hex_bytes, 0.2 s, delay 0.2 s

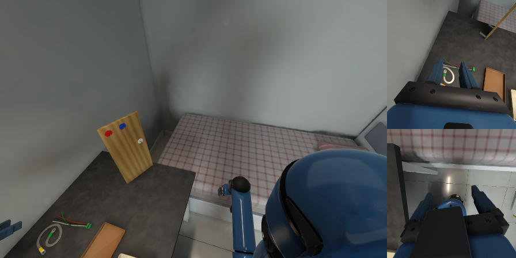R 191 803 386, -1 95 32, 100 1 -2, 94. L -713 680 196, 9 65 76, 99 0 -11, 40. Camera 1671, 0 66 75, 100 0 0

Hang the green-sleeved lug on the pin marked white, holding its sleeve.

7B28028D880080080000074E7FF893800800800944
